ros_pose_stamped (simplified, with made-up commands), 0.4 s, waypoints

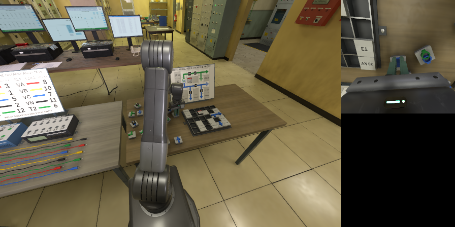R 525 -249 846, 0 0 -100, -14 99 0, 9. Base. Head -16 43. Camera -88 -24 1469, 70 -20 -69, -28 -96 0
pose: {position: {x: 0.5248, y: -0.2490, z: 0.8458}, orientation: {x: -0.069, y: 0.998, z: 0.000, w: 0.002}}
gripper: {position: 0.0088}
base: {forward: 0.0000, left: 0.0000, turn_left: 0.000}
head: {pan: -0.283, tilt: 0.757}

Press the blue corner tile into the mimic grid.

pose: {position: {x: 0.4969, y: -0.2772, z: 0.8939}, orientation: {x: -0.042, y: 0.999, z: -0.003, w: 0.001}}
gripper: {position: 0.0000}
base: {forward: 0.0002, left: 0.0000, turn_left: 0.000}
